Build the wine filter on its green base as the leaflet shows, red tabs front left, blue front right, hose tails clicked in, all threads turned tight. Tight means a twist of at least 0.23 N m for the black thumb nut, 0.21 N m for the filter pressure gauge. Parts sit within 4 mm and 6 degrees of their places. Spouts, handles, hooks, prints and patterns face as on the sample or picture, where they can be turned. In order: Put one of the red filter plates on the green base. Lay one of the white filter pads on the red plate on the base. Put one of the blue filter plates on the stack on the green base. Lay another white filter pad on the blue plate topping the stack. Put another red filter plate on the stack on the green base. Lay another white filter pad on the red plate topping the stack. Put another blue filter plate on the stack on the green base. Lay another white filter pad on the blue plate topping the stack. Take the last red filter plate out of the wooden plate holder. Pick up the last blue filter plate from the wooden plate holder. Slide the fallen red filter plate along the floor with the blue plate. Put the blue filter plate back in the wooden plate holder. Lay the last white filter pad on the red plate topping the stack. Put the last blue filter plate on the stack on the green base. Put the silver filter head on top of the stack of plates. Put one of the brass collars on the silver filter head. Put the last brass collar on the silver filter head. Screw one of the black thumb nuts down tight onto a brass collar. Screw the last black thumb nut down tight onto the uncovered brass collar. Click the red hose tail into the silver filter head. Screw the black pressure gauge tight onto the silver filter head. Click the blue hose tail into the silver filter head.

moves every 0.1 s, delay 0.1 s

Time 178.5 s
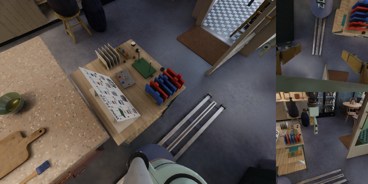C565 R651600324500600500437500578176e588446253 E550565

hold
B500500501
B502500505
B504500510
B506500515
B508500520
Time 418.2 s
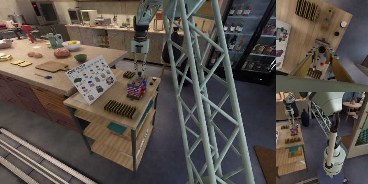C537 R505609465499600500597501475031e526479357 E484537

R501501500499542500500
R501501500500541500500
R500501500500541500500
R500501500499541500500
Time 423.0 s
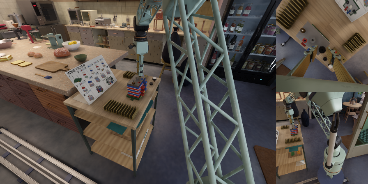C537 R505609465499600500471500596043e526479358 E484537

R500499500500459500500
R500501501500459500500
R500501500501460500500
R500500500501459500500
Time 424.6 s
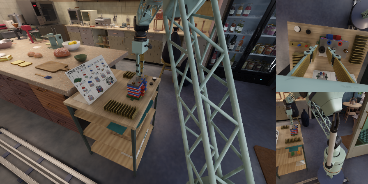C537 R505609465499600500465500406043e526479358 E484537

R500500500500459499500
R500500500500459500500
R500499500500460500500
R500500500500460500500
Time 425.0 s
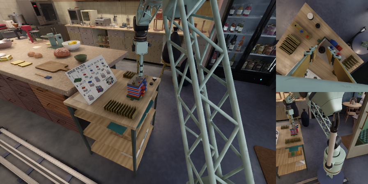C537 R505609465500600500527500404043e526479358 E484537

R500501499501459500500
R500500500501459500500
R500499500500460500500
R500500500500459500500
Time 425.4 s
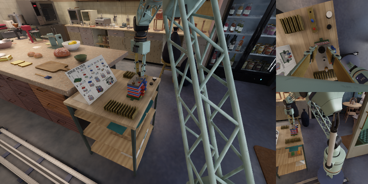C537 R505609465500600501578501437043e526479358 E484537

R500500500500461500482
R500500500500467500500
R500501500500476500500
R500500500500488500500
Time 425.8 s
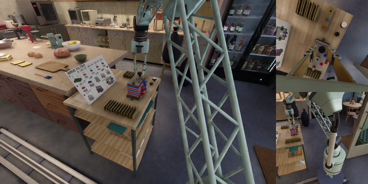C537 R505609465499600500599501489041e526479358 E484537

R500500500500496500500
hold
hold
hold
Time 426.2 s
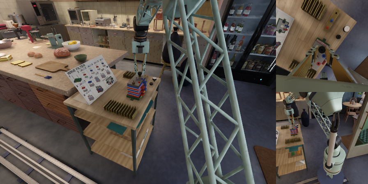C537 R505609465499600500600501501032e526479358 E484537

hold
R500500500500510500500
R500500500500520500500
R500500500500530500500
R500500500500537500500
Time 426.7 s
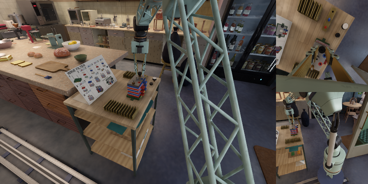C537 R505609465500600500599500486032e526479358 E484537

R501500500500540500500
R501500500500541500500
R501500500500541500500
R500500500500541500500
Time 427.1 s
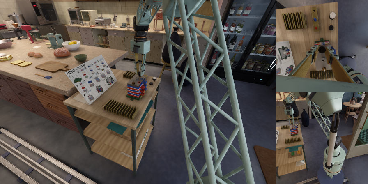C537 R505609465500600500575501434032e526479358 E484537

R500500500500540501500
R501500500500541501500
R501500500499541501500
R501500500500541501500
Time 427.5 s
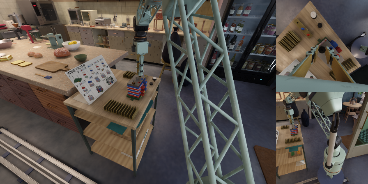C537 R505609465500600501522501402032e526479358 E484537

R501500500500541500500
R501500500499541500500
R501500500499540500500
R501500500499540500500
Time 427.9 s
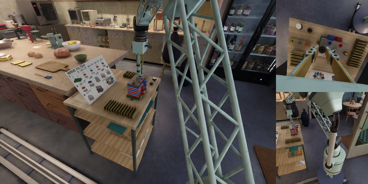C537 R505609465500600501461500408032e526479358 E484537

R501500499499541501500
R501500499499541501500
R501500499499541501500
R501500499499541501500
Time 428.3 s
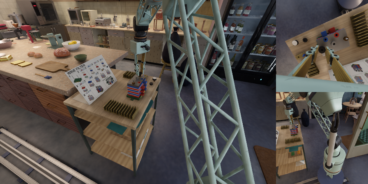C537 R505609465500600501415500448032e526479357 E484537

R501500499499541501500
R501500499499540501500
R501500499499541501500
R501500499499541501500
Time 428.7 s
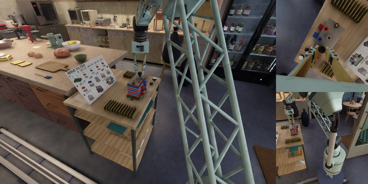C537 R505609465500600501400500507032e526479357 E484537

R500500499499541501500
R500500499500541501500
R501500499500541502500
R501500499500541502500
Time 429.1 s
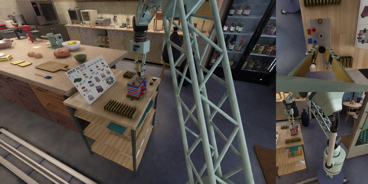C537 R505609465501600500423500564032e526479358 E484537

R501500500500540501500
R500500499500540501500
R500500499500541501500
R500500500500541501500
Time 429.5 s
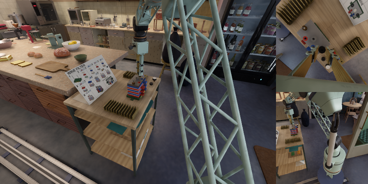C537 R505609465500600500475500597032e526480358 E484537

R500500500500541501500
R500500500501541501500
R500500500501541501500
R500500500500541501500
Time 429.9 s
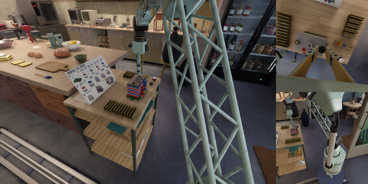C537 R505609465500600500536500593032e526480358 E484537

R500500500500540500500
R500500500500539500510
R500500500500533500500
R500500500500523500500
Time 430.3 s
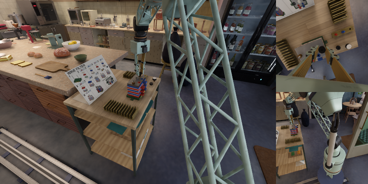C537 R505609465500600500583500556033e526480358 E484537

R500499500500504500500
R500500500500485500500
R500500500500470500500
R500500500501462500500
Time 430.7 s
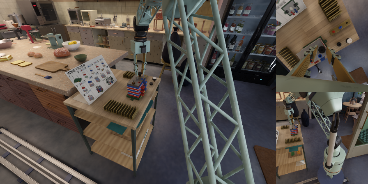C537 R505609465500600500588500548042e526479358 E484537

R500500500501459500500
R500500500500459500500
R500500500500459500500
R500500500500459500500
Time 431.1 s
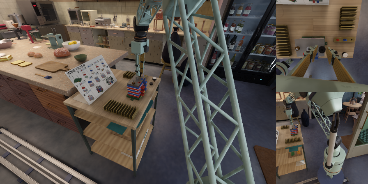C537 R505609465499600500546500589042e526479358 E484537

R500499500500459500500
R500500500500459500500
R500500500500460500500
R500500500500460500500
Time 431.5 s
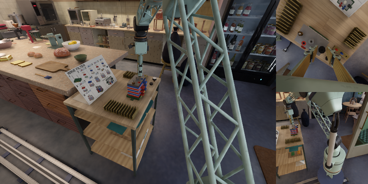C537 R505609465499600500485500599042e526479358 E484537

R500501500500459500500
R500500500501459500500
R500500500501459500500
R500500500500459500500
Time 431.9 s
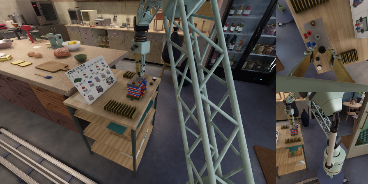C537 R505609465499600500431499572042e526479358 E484537

R500500500500460500500
R500500500500460500500
R500500500501459500500
R500501500501459500500
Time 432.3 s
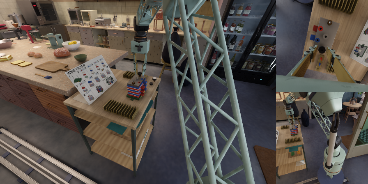C537 R505609465499600500402499518042e526479358 E484537

R500499500500459499500
R500499500500459499500
R500501500500459500500
R501500500500459500500
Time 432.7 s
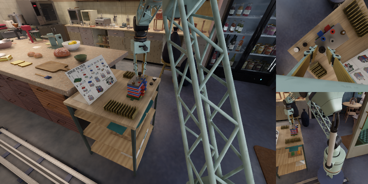C537 R505609465500600500409500457042e526479358 E484537

R500500500500460500500
R500500500501460500500
R500500500501459500500
R500500500500459500500
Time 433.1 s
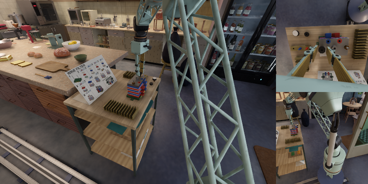C537 R505609465499600500451500413042e526479358 E484537

R500500500500460500500
R500500500500460500500
R500500500500459500500
R500500500501459500500
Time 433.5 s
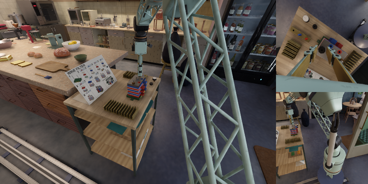C537 R505609465499600500511500401042e526479358 E484537

R500500500501459500500
R500500500500459500500
R500501500500459500500
R500500500500460500500
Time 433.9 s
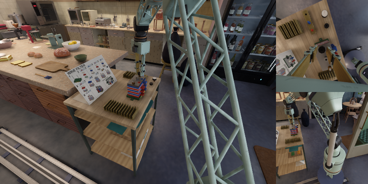C537 R505609465499600500567501426042e526479358 E484537

R500499500501460500500
R500500500501460500483
R500500499500467500500
R500500500500476500500
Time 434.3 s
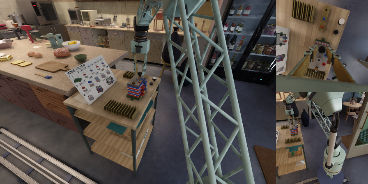C537 R505609465499600500598501478042e526479358 E484537

R500500501500487500500
hold
hold
R500500500500501500492
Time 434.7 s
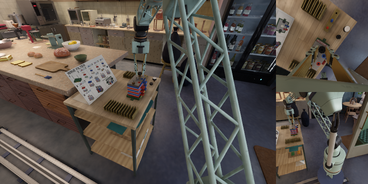C537 R505609465499600500600501501032e526479358 E484537

hold
hold
R500500500500509500500
R500500500500520500500
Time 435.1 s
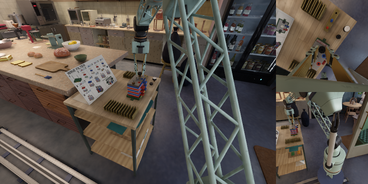C537 R505609465499600500600501501032e526479358 E484537

R500500500500530500500
R500500500500537500500
R501500500500540500500
R501500500499541500500
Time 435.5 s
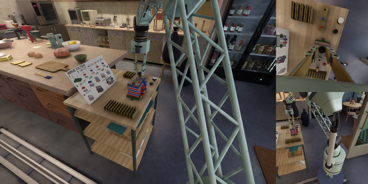C537 R505609465499600500592501460032e526479358 E484537

R501500500499541500500
R500500500499540500500
R501500500499541500500
R501500500499541500500
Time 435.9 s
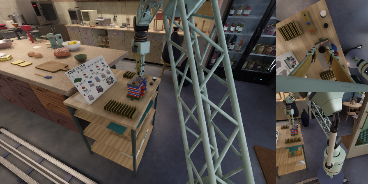C537 R505609465499600501551501414032e526479358 E484537

R501500500499541500500
R501500500499541500500
R501500500499540501500
R501500500499540501500
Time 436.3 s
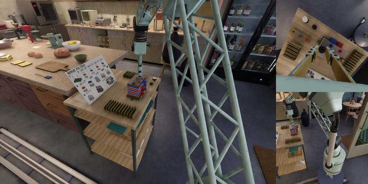C537 R505609465500600501491501400032e526479357 E484537

R501500500499541501500
R501500500499541501500
R501500499499541501500
R501500499499541501500
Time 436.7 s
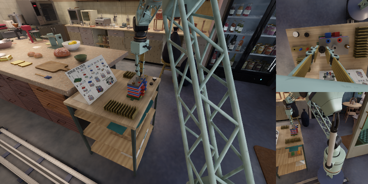C537 R505609465500600501435501424032e526479357 E484537

R501500499499541501500
R501500499499540502500
R501500499499540502500
R501500499499541502500
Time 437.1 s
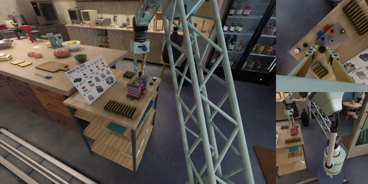C537 R505609465501600501403501476032e526479357 E484537

R501500499499541502500
R501500499500541502500
R500500499500541502500
R500500499500541502500
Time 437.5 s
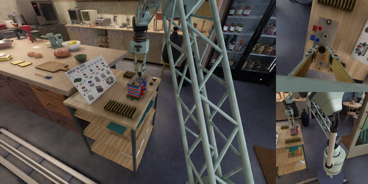C537 R505609465501600500407501537032e526480358 E484537

R500500499500540502500
R501500499500540502500
R500500499501541502500
R500500499501541501500
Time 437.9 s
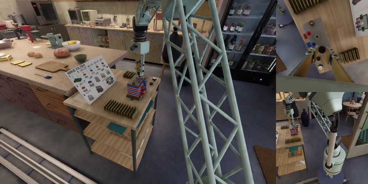C537 R505609465501600499446501584032e526480358 E484537

R500500499501540501500
R500500499501541501500
R500500500501541501500
R500500500501541501500
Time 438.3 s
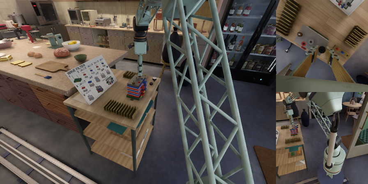C537 R505610465500600499505501600032e526480358 E484537

R500500500501541500500
R500500500501541500500
R500500500501541500500
R500500500501539500500
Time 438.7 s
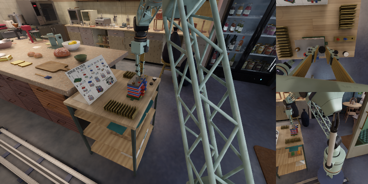C537 R505610465499600500562501578032e526480358 E484537

R500500500500532500500
R500500500500524500500
R500500500500513500500
R500500500500504500500
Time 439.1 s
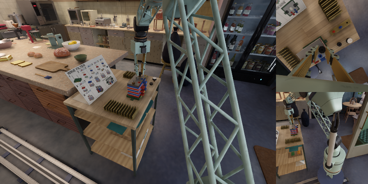C537 R505610465499600500592501539032e526479358 E484537

hold
hold
R500500500500500500510
hold
hold
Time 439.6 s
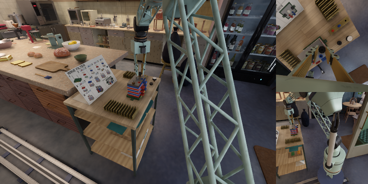C537 R505610465499600500593501536032e526479358 E484537

hold
hold
hold
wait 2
R500500500500495500500
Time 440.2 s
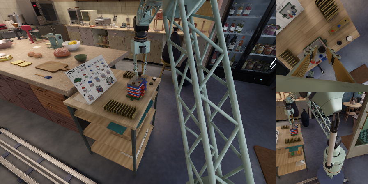C537 R505610465499600500593501536042e526479358 E484537

R500500500500486500500
R500500500501476500500
R500500500501467500500
R500500500500461500500
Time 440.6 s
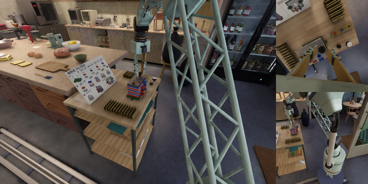C537 R505610465499600500581500559042e526479358 E484537

R500500500500459500500
R500500500500460500500
R500499500501460500500
R500501501500459500500
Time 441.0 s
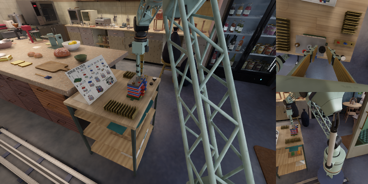C537 R505609465499600500532500595042e526479358 E484537

R500500500500460499500
R500500500500460499500
R500500499501460500500
R500500500500460500500
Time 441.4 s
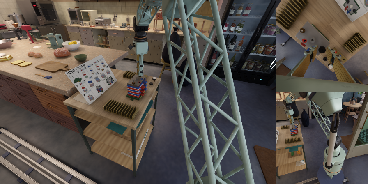C537 R505609465500600500471500596042e526480358 E484537

R500500500500460500500
R500500501500460500500
R501500500500460500500
R500500500500460500500
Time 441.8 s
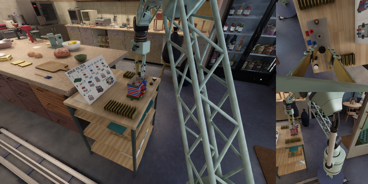C537 R505609465500600500421500562042e526479358 E484537

R500500500500460500500
R500500500501460500500
R500500500501460500500
R500500499500460500500
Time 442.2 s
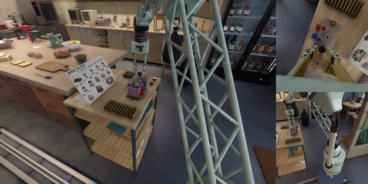C537 R505610465499600500400499505042e526479358 E484537

R500500500500459500500
R500500500500459500500
R500500500500460500500
R500501500500460500500
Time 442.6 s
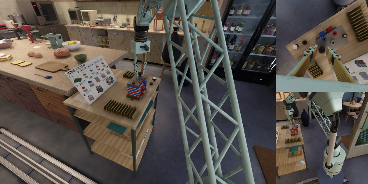C537 R505609465499600500416499446042e526479358 E484537

R500500500501460500500
R500499500501460500500
R500500500500460499500
R500500500500460499500
